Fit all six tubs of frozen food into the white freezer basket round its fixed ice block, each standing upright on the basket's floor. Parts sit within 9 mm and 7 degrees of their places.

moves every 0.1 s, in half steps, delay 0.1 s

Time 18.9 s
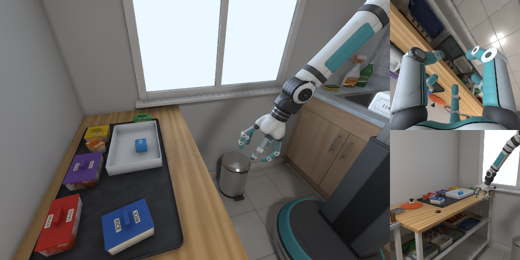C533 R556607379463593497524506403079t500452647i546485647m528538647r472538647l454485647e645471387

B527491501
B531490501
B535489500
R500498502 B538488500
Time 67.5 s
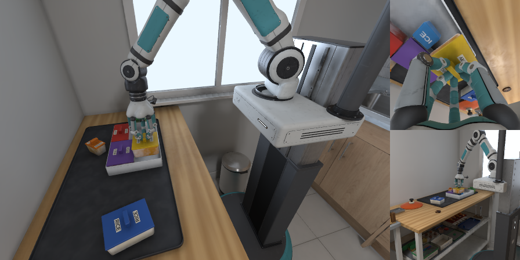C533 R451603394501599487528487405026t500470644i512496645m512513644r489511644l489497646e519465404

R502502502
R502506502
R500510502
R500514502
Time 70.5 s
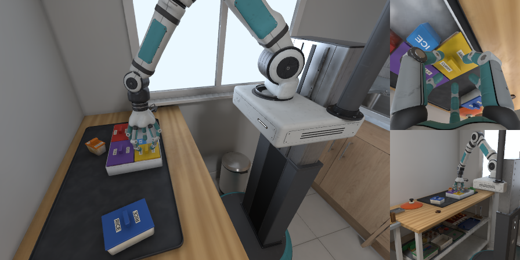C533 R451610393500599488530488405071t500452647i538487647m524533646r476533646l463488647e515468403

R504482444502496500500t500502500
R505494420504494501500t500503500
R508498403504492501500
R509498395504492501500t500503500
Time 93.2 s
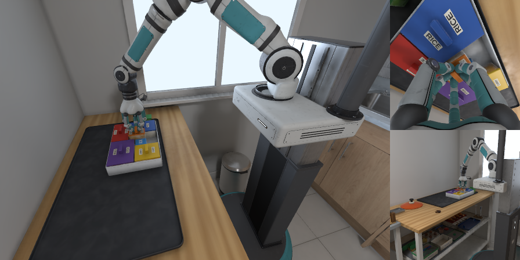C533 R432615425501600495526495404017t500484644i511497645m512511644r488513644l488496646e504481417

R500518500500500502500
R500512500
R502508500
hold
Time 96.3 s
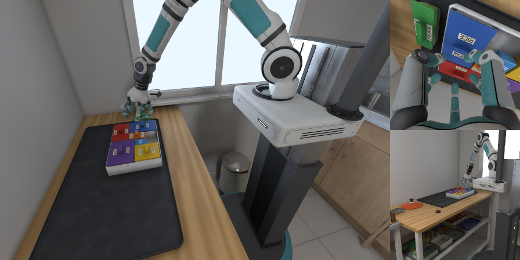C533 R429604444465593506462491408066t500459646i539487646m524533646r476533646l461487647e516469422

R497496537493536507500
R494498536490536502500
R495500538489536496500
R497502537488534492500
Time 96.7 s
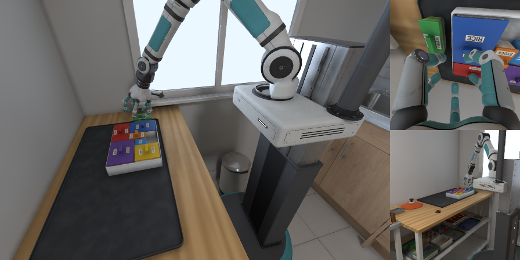C533 R428604452465593509439485422066t500459646i539487646m524533646r476533646l461487647e516471425

R494502536488534488500
R494504534487534486500
R494504534487534486500
R496504533489534486500
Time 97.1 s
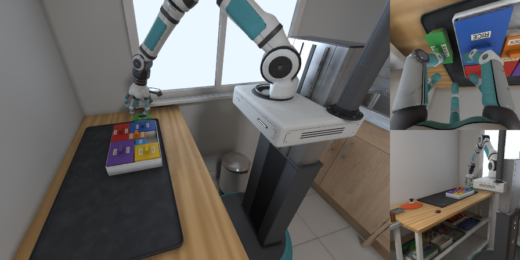C533 R427605460476597507420485442066t500459646i539487646m524533646r476533646l461487647e512475429

R494502536489534486500
R494504534489532484500
R496508531491532483500
R497514527491528483500
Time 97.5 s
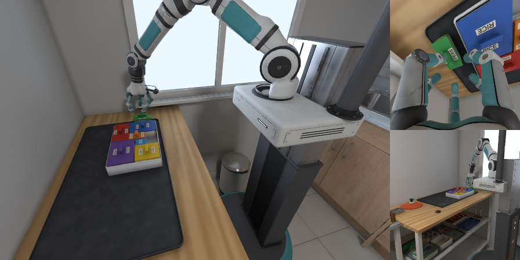C533 R425607467490599504407492465066t500459646i539487646m524533646r476533646l461487647e507483433

R497524519493520485500
R500526510495510487500
R501520504497504492500
R502508500
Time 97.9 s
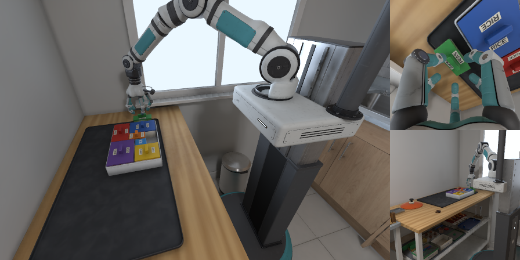C533 R425612470499600500403499475066t500459646i539487646m524533646r476533646l461487647e503492437

hold
R502498498
hold
hold
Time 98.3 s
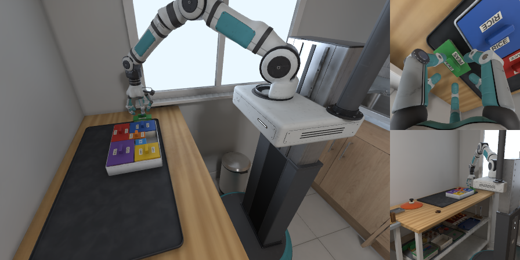C533 R425613470499600499403499475066t500459646i539487646m524533646r476533646l461487647e503492437

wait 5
R502504498500498500500t500503500i497501500m498498500r501498500l504501500
R504512497500498498500t500504500i495501500m497496500r503496500l505502500
R504520497t500504500l505502499
R502522500502498500500t500504500i495501500m497496500r503496500l506502499
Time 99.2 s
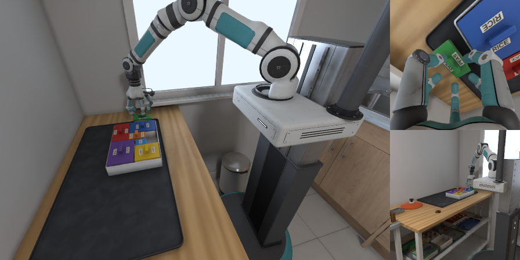C533 R425615470500600499403500474060t500462646i536488647m522531646r478531646l464488647e502494437

R502522500t500504500i496502500m497496500r503496500l505502500
R502516498500500500500t500504500i496502500m497496500
R502508498t500504500i496502500m497496500r503496500l504501500
R502504500t500504500i495501500m497496500r503496500l505501500
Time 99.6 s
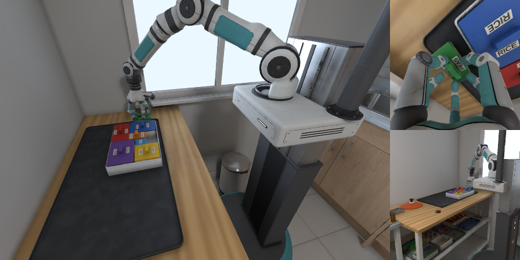C533 R425619470500600500403500474050t500466646i531490647m519526647r481527646l469490647e501496437

Rt500504500i495501500m497496500l505501500
Rt500505500i495501500m497496500r503496500l505502500
Rt500505500i495502500m497496500r503496500l505502500
Rt500505500i495502500m497496500r503496500l505502500
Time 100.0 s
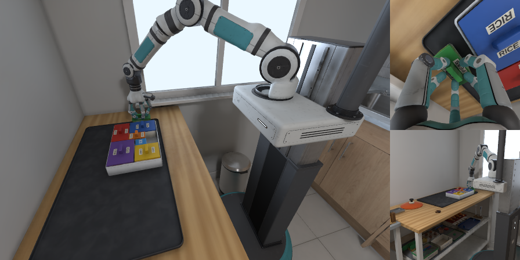C533 R425620470500600500403500474040t500471647i526491647m516522647r484523646l475492647e500496437

Rt500505500i495502500m497496500r503496500l505502500
Rt500505500i495502500m497496500r503496500l505502500
Rt500503500i495502500m497496500r503496500l505502500
Rt500499500i495502500m500500499r500500499l505502500
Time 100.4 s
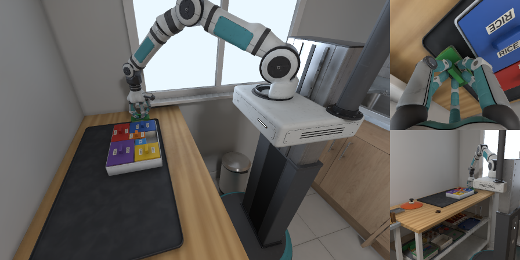C533 R425620470500600500403500474030t500477647i520493647m513518647r486518647l481494647e500496437

Ri495502500r500501500l506502500
Ri495502500l506502500
Ri494502500m500501500r500501500l506502500
Ri494502500l506502500
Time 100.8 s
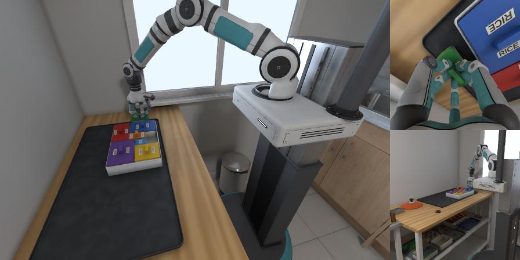C533 R425620470500600500403500474031t500475647i515496647m514518646r486519647l486496647e500496437

Rt500501499i498500499r501499499l503500498
Rt500505498i493502496m496496498r504495497l507502495
Rt500508497i488503492m493492495r507490495l512503492
Rt500509496i485504490m491489493r509489493l515504490
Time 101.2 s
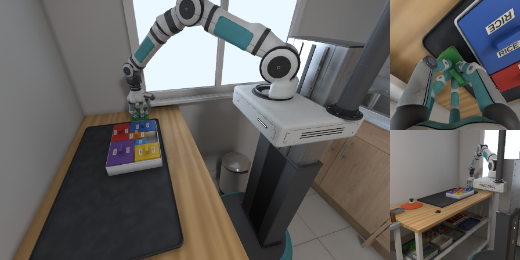C533 R425620470500600500403500474027t500478646i513497647m513517646r487517646l488497647e500497437

Rm492492494r508492495l515503491
Ri486502491m493495496r508496496l516502491
Ri486500493m492497497l515501492
Rl515500492
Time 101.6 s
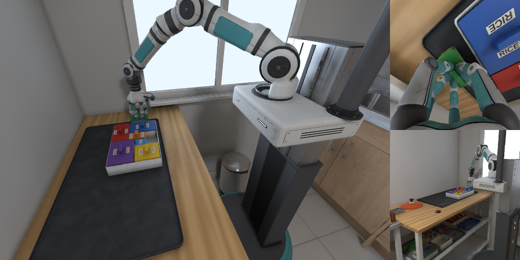C533 R425620470500600500403500474020t500481644i513498646m513513644r488512644l489499646e500497437

hold
Ri485500492r508497497
hold
Ri485499492m491498497r509497497l516499492
R504492497l516499491
R504486497r509498496
R502468500i485498492m490498496l516499491
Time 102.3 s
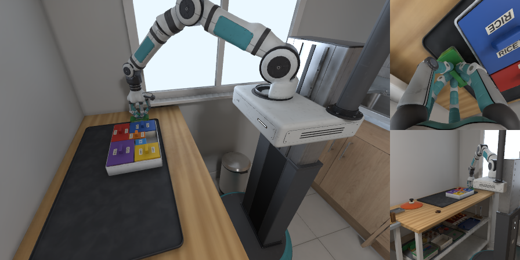C533 R425619470500600500403500474020t500481644i513498646m513513645r488512645l489498647e501496437

R504450497500502500500r510498496
R507430493500506502500m490499496l516498491
R511420484500512500500
R516422475500522500500t500504498
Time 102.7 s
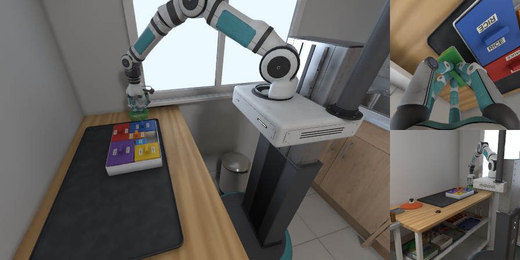C533 R426606468500600500402500479020t500481644i513498646m512513644r488512644l489498647e505487435

R520434466500530502500i484497491r510499496l517498490
R523456459500534502500m489499496
R523474457498536500500r511499496
R523490457498538500500
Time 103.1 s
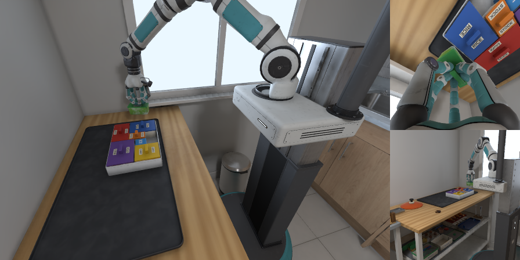C533 R430596460499600500400499503020t500481644i512497646m512513644r488512644l489497646e511477430

R525496459500538500500m489500496l517498490
R525496459500536500500i484497491l517497490
R525496459500536502500
R525496459500536502500m488500497
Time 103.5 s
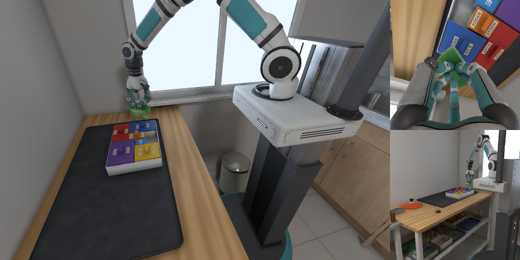C533 R435596451498600501405498531020t500481644i513497646m512513644r488512644l489497646e514472425

R525496459500536502500r511500496
R523498459500536500500
R525496459500536500500r512500496
R525496459500536502500i484497491
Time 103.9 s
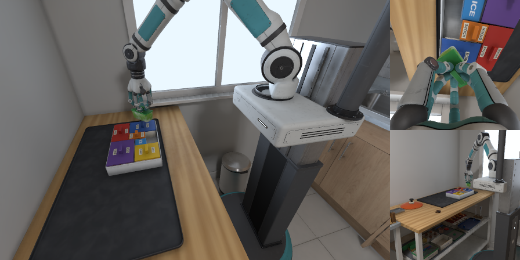C533 R440596442498600502417498556020t500481644i513497646m512513645r488513644l489496646e517468421

R523496459500538502500
R525498459500538500500
R523498459500536500500
R525498459500536502500
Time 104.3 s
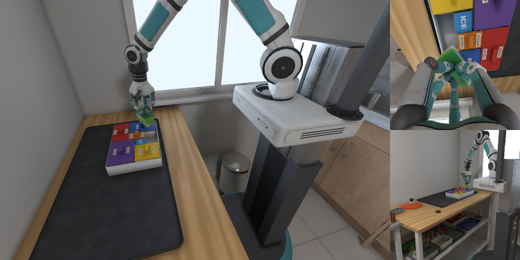C533 R444596433498600503436497577020t500481644i513496646m512513645r489513644l489496646e520465416

R525498459500536502500l518499490
R525502459500536500500
R523510461502536500500
R520522464502532500500
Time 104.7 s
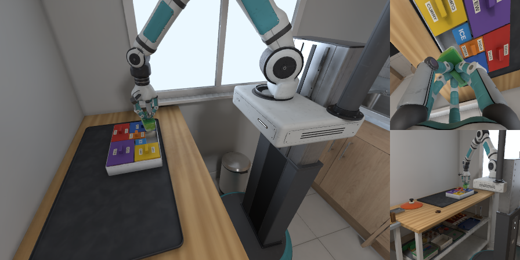C533 R449597424498600504459495591020t500481644i513496646m512513645r489513644l489496646e522463412

R517532470500528500500
R513526481500518500500
R506514491500508500500
R504504497l518499489
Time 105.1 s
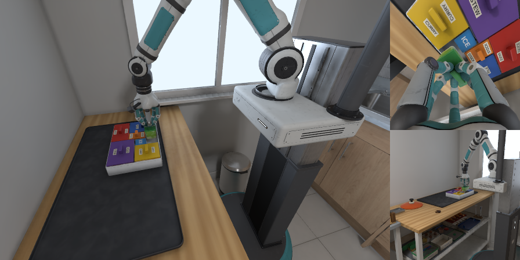C533 R451603419499600505472495596020t500481644i513496646m512513645r489513644l489496646e520464410

R502500502t500503499
R502498502500500502500
hold
hold
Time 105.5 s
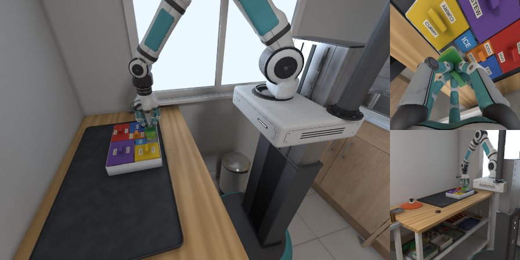C533 R451603419498600505473495596020t500481645i513496646m512513645r489513644l489496646e520464410

hold
hold
hold
R501498504m488499496
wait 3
